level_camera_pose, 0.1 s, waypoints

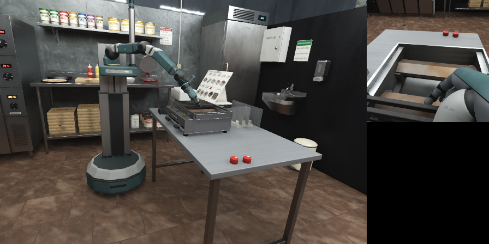R 124 267 1375, 55 77 33, 21 25 -94, 22, tips 15 23 124, 15 75 126, 7 45 65. Base. Camera 1205, 2 29 96, 100 -6 0
R531567594555577533521525406022t500500500i500500500m500500500 B500500500

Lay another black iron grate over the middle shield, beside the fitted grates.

R531567594555577533521525406020t501499500i500497500m500500502
